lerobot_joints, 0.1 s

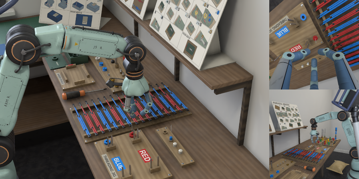R joints 6 4 90 1 72 -37, 476 -46 121, 1 -1 -100, 86 52 0, 25, tips 0 -21 147, 18 10 147, -17 10 146. Torso joints 25. Base. Camera 73 -1149 952, 29 80 -53, 93 -36 -4
{"j1.pos": 6.1, "j2.pos": 3.9, "j3.pos": 90.1, "j4.pos": 1.1, "j5.pos": 71.7, "j6.pos": -37.4, "grip.pos": 17, "thumb_x.pos": 0.0, "thumb_y.pos": -20.7, "thumb_z.pos": 146.6, "index_x.pos": 17.8, "index_y.pos": 10.0, "index_z.pos": 146.6, "middle_x.pos": -17.3, "middle_y.pos": 10.2, "middle_z.pos": 146.2, "t1.pos": 25.4, "forward.pos": 0.0, "left.pos": 0.0, "turn_left.pos": 0.0}

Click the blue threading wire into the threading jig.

{"j1.pos": 9.0, "j2.pos": 10.8, "j3.pos": 79.6, "j4.pos": 1.7, "j5.pos": 75.4, "j6.pos": -40.3, "grip.pos": 17, "thumb_x.pos": 0.0, "thumb_y.pos": -20.1, "thumb_z.pos": 146.8, "index_x.pos": 17.1, "index_y.pos": 9.6, "index_z.pos": 146.8, "middle_x.pos": -16.6, "middle_y.pos": 9.7, "middle_z.pos": 146.4, "t1.pos": 25.3, "forward.pos": -0.1, "left.pos": 0.0, "turn_left.pos": 0.0}
